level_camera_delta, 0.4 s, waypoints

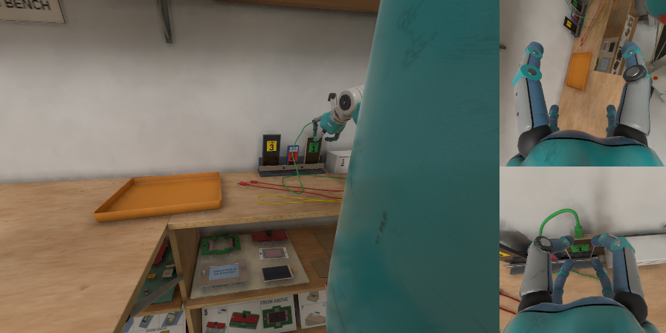R 282 102 663, -3 55 83, 73 59 -36, 43, tips 0 -26 123, 26 0 123, 0 30 123, -30 0 123. L -246 -162 17, 39 55 74, 85 9 -52, 126, tips 0 73 123, 73 0 123, 0 -73 123, -73 0 123. Base. Head -57 20. Camera 281, 0 34 94, 100 0 0

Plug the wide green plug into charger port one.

R517499473486494472493i500500500m500496500r504500500 L500500501 B501500501
